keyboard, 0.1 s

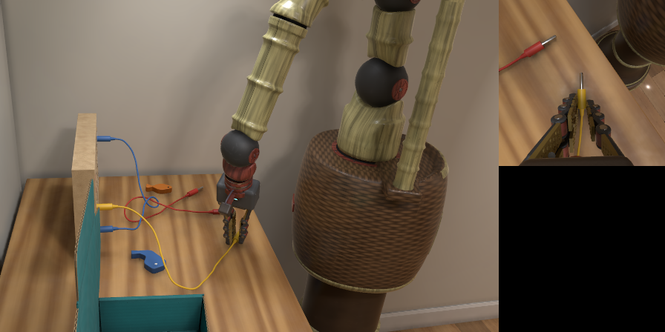R 41 710 1049, 6 97 24, 96 2 -28, 15. Camera 734, 5 44 90, 99 -10 0

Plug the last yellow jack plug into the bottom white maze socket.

> x15
